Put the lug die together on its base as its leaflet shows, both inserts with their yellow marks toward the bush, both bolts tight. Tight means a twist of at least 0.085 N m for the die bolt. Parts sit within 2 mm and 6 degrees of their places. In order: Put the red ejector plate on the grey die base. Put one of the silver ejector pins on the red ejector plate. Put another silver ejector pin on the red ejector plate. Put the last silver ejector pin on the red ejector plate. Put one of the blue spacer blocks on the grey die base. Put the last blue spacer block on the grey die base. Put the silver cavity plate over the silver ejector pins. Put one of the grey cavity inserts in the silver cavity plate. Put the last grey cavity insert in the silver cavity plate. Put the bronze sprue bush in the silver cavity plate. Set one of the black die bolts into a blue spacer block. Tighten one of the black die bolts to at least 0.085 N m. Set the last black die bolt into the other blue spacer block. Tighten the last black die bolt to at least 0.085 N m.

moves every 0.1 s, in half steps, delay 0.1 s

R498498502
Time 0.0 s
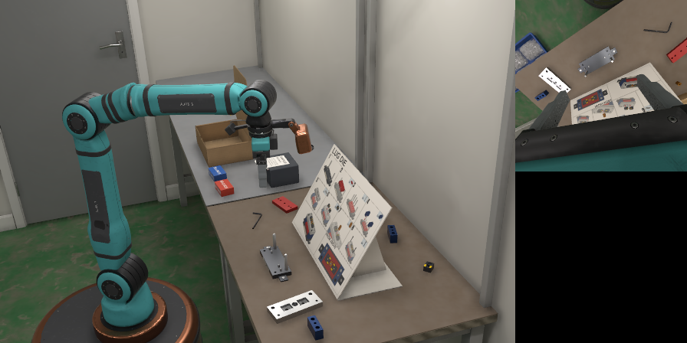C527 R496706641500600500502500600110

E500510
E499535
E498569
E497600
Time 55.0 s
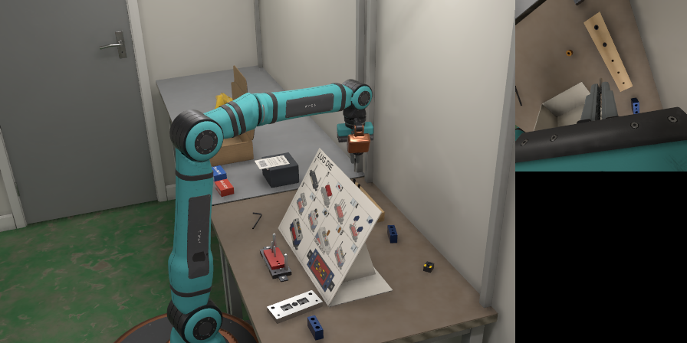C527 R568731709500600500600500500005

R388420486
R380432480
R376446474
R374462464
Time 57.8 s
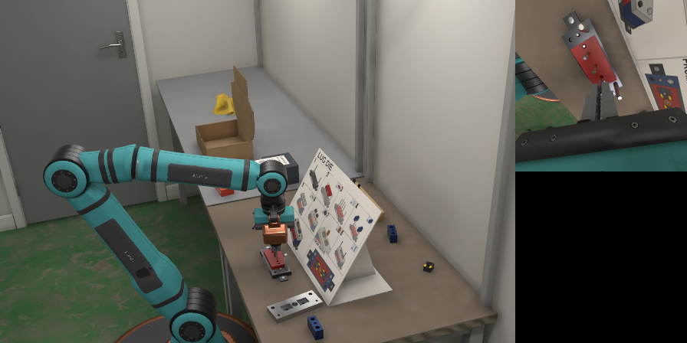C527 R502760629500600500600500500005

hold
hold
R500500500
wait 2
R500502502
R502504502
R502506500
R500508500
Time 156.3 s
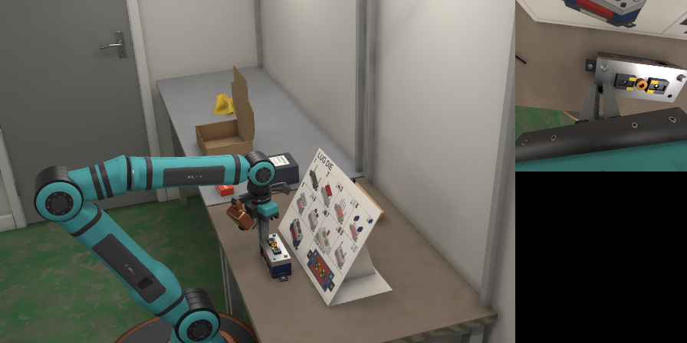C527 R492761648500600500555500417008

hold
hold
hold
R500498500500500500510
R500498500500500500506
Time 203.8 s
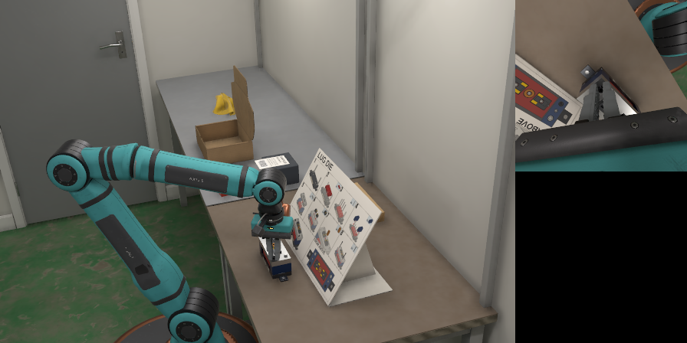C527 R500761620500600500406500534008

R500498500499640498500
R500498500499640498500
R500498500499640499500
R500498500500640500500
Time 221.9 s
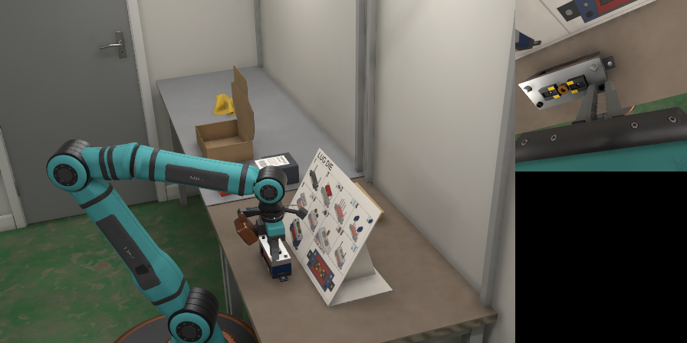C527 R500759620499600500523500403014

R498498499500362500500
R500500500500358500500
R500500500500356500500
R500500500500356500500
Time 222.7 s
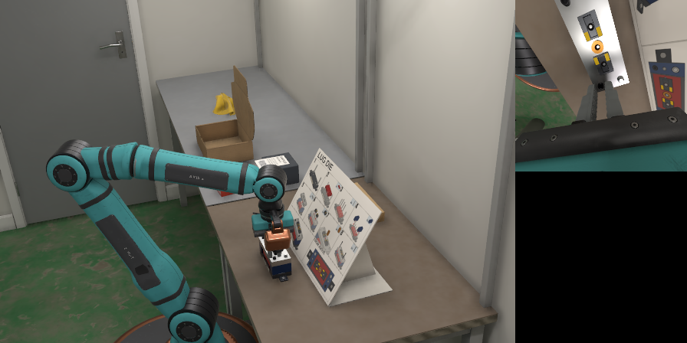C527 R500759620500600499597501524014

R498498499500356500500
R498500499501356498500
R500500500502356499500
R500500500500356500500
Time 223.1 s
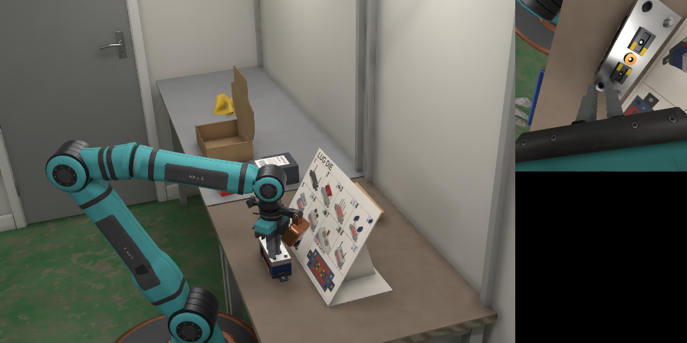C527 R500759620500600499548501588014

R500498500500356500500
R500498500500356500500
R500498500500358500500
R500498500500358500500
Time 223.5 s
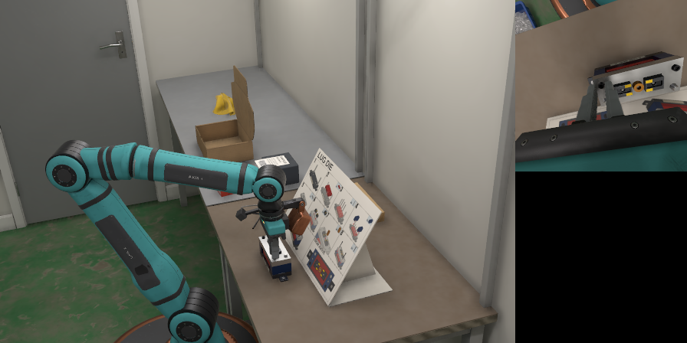C527 R500759620500600499477501597014

R500500500500356500500
R500500500501356501500
R498500501501356502500
R498498501501356502500
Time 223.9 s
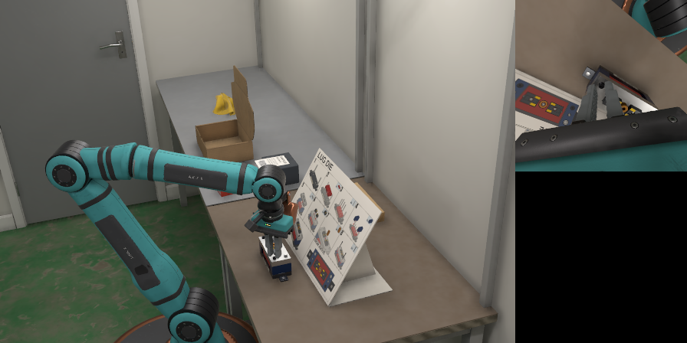C527 R500759620501600500408501540014

R498498500500358500500
R500506498500382500500
R500514498500414500500
R500514500500450500500
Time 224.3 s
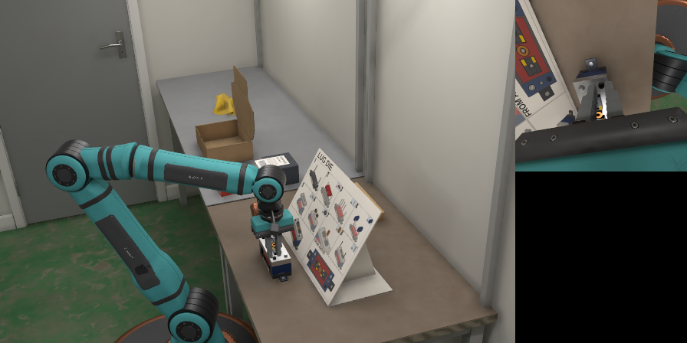C527 R500759620500600500407500462014

R500508500
hold
hold
hold
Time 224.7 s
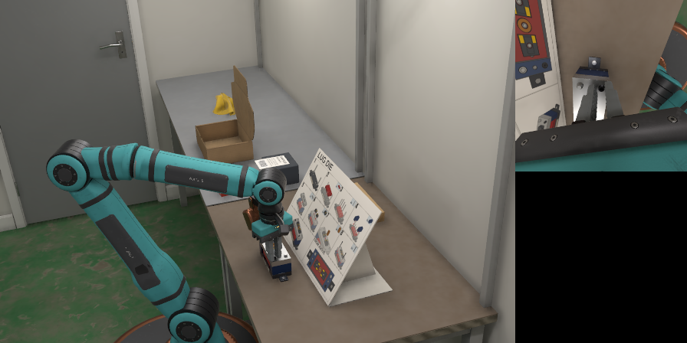C527 R500761620500600501418500443014

R500500500500500500486
hold
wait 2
R500500500500504500500
R500500500500536500500
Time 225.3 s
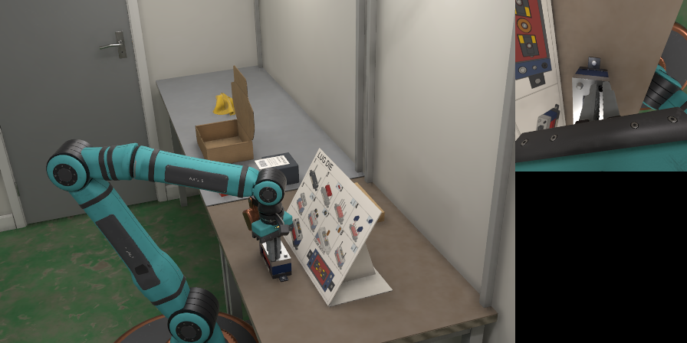C527 R500761620500600500418500443008

R500500500500580500500
R500500500500618500500
R500500500500634500500
R500500500500640500500
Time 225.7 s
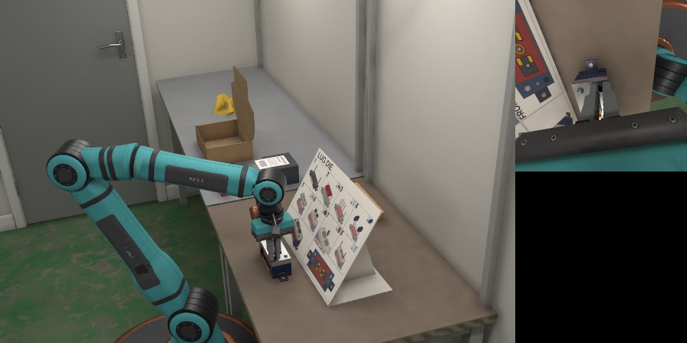C527 R500761620500600500406500466008

R500500500500642500500
R500500500500642500500
R500500500500642500500
R501500502499642498500
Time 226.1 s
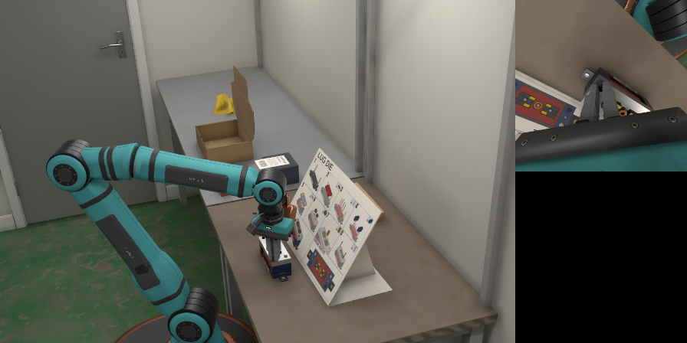C527 R500761620500600500415500553008

R501500501499642499500
R502500501498642499500
R502500501500642500500
R502498500500642500500
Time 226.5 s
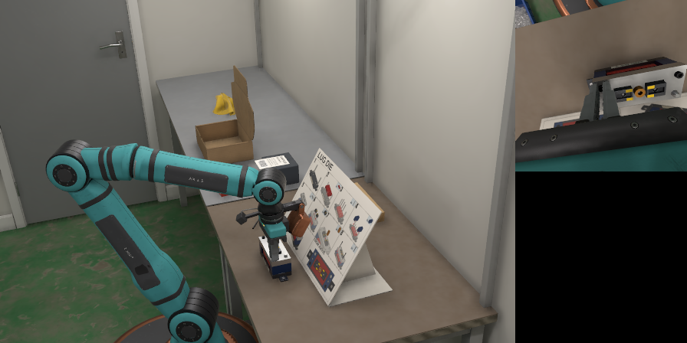C527 R500761620500600500481500598008

R502498500500642500500
R502498500500642500500
R502498499497642499500
R502498499497642500500
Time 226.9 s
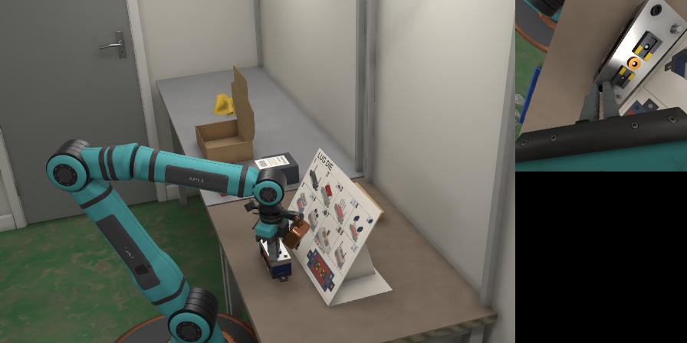C527 R500761620500600500559500581008

R501498499499640499500
R501498498500640500500
R501498498500640500500
R500498500500620500500
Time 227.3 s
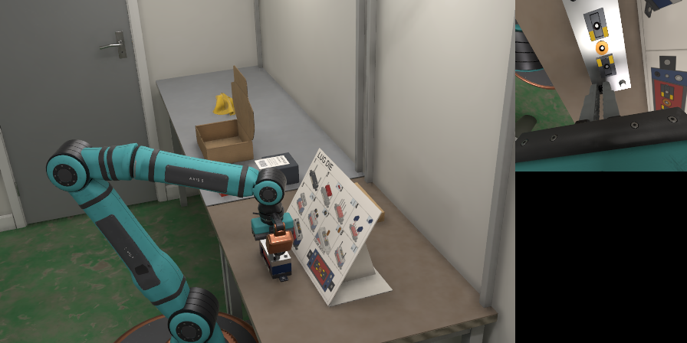C527 R500761620500600500599500512008

R500498500500592500500
R500498500500570500500
R500498500500560500500
R500498500500556500500
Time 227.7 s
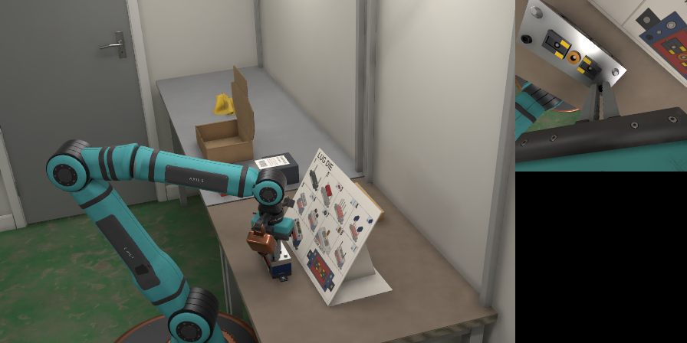C527 R500761620500600500589500454008

R500498500500554500500
R500498500500498500500
hold
hold
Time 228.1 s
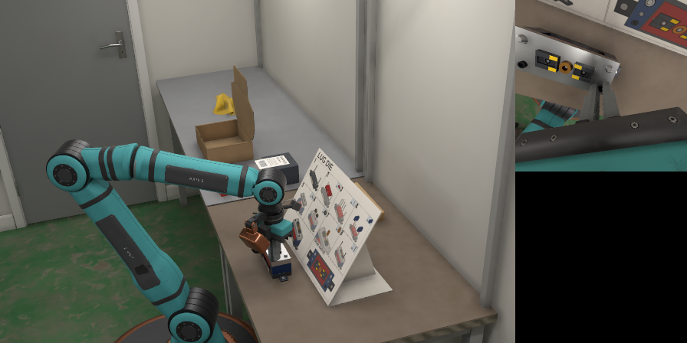C527 R500761620500600500575500433008

hold
hold
R500498500500516500500
R500498500500532500500
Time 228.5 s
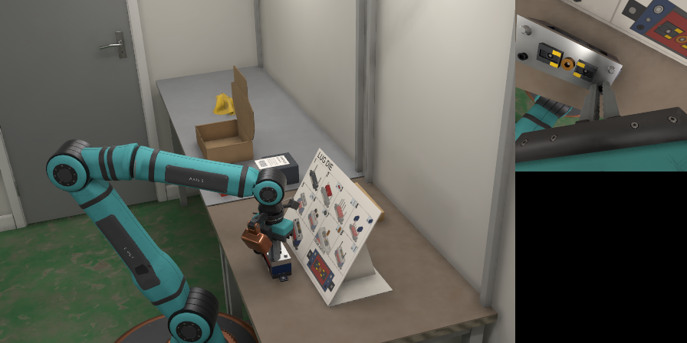C527 R500761620500600500580500441008

R500498500500532500500
hold
hold
hold
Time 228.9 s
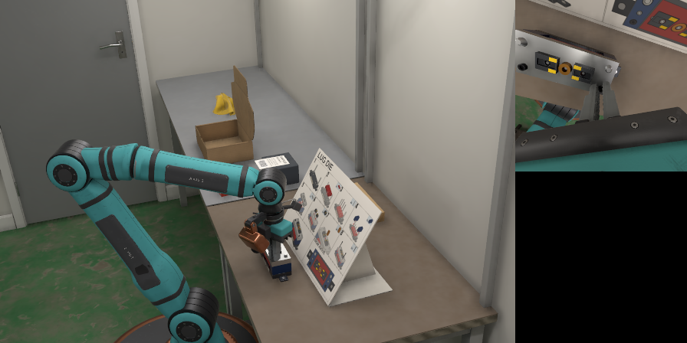C527 R500761620500600500571500430008

hold
R499498499500502500540
R499498499500502500540
R499498499500500500540
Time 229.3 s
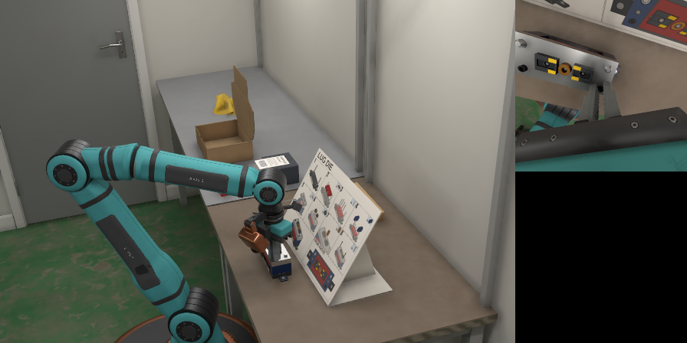C527 R500761620500600500570500429021

R500500500500500500529
hold
hold
R499496501
R499482501
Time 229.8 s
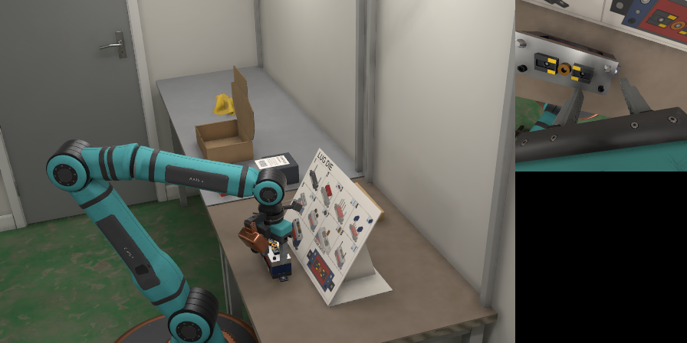C527 R500761620500600500570500429060

R497462500
R496430499
R492404497
R483392494
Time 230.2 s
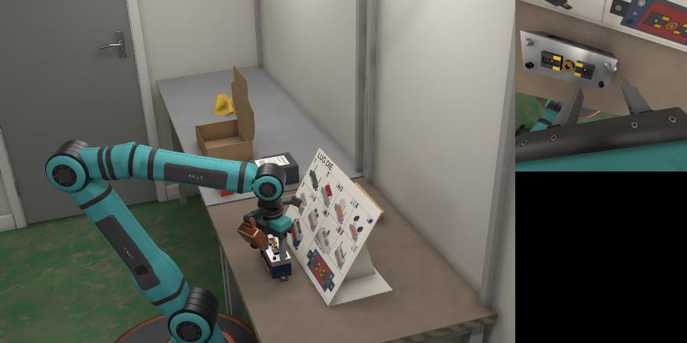C527 R500756620500600500570500429060

R476398493
R475422494
R479448496
R486472497
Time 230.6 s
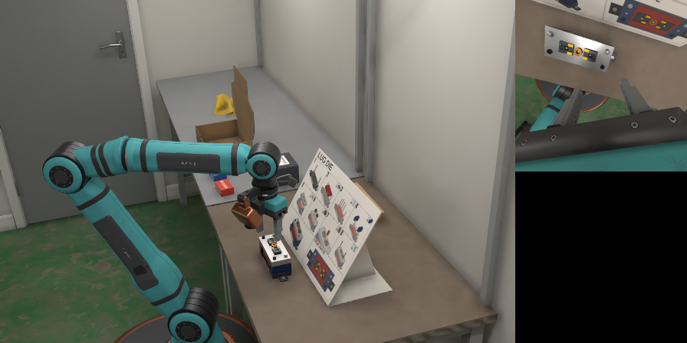C527 R497740619500600500570500429060

hold
hold
hold
hold
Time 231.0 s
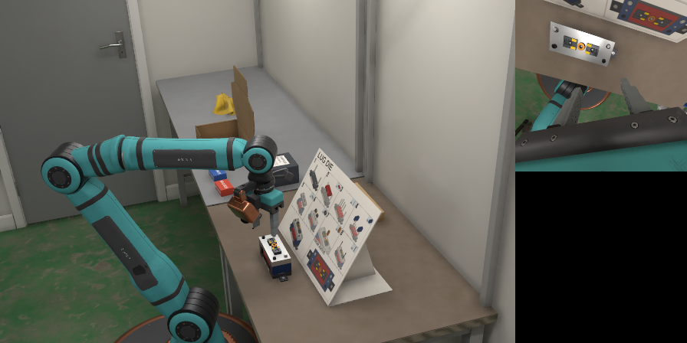C527 R495736619500600500570500429060

hold
hold
hold
hold
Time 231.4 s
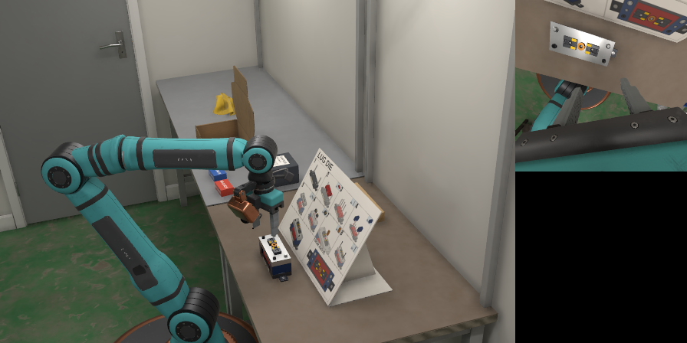C527 R495736619500600500570500429060

hold
hold
hold
hold
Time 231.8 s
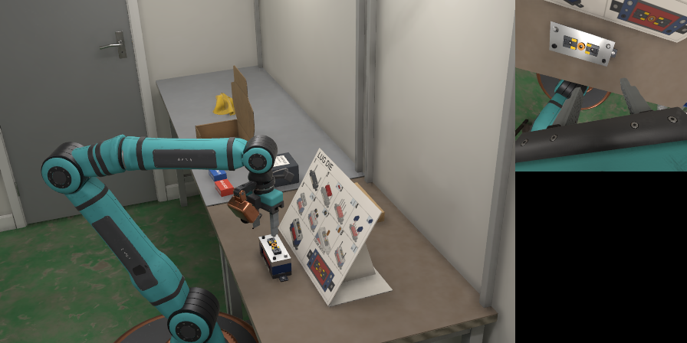C527 R495736619500600500570500429060

done
